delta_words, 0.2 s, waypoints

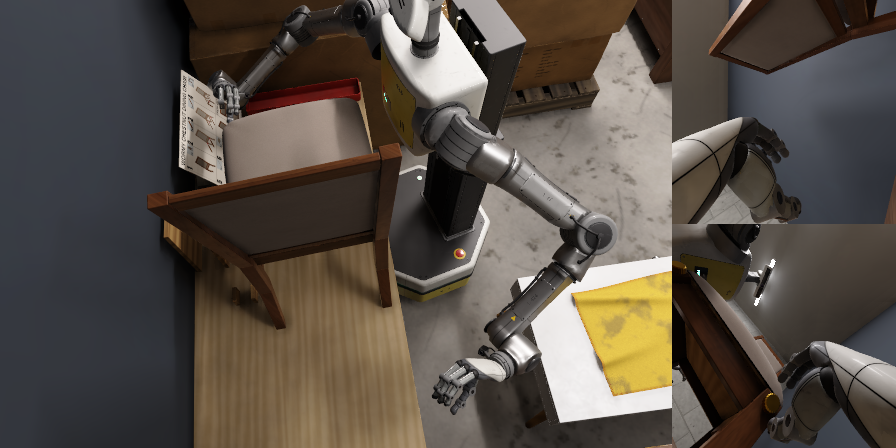R -437 1200 952, 12 8 -99, 36 -93 -4, 50, tips 13 18 134, 26 84 135, 7 84 135, -11 43 71. L 136 1230 127, -65 13 -75, 49 82 -28, 57, tips 13 -14 134, 25 -87 135, 6 -88 135, -11 -89 131. Base. Camera 1598, -9 90 43, 100 10 0

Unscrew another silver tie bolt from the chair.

R right 0 tipaway 2 cw 3 tipright 29 open 1t500500500i500500500m500500500r500500500 L right 0 tipaway 0 close 1t500500500i500500500m500500500r500500500 B500500500
